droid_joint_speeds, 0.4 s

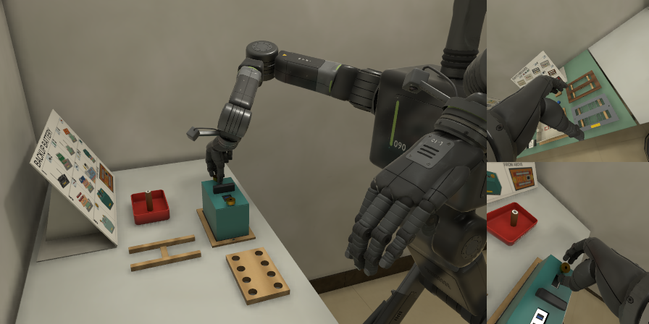R joints 108 57 -120 113 73 -103 146, 400 -371 125, 0 0 -100, -3 -100 0, 31, tips 15 24 125, 23 70 125, 6 70 125, -10 42 58, -22 41 52. L joints 87 63 -49 119 76 -101 48, 419 282 339, 0 0 -100, -100 0 0, 96, tips 15 12 123, 21 -106 124, 4 -106 125, -13 -107 122, -28 -104 102. Torso joints 360. Base. Camera 751 561 627, -38 -82 -42, -91 42 0

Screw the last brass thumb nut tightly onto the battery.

[0.16, 0.75, -0.11, 0.55, -0.88, 0.92, -1.89, 0.66, 0.000, 0.000, 0.000, 0.002, -0.003, 0.002, 0.000, -0.004, 0.000, 0.000, -0.003, 0.009, 0.000, -0.001, 0.010, 0.00, 0.00, 0.00, 0.00, 0.00, 0.00, 0.00, 0.00, 0.000, 0.000, 0.000, 0.000, 0.000, 0.000, 0.000, 0.000, 0.000, 0.000, 0.000, 0.000, 0.000, 0.000, 0.000, 0.000, 0.000, 0.000, 0.000]
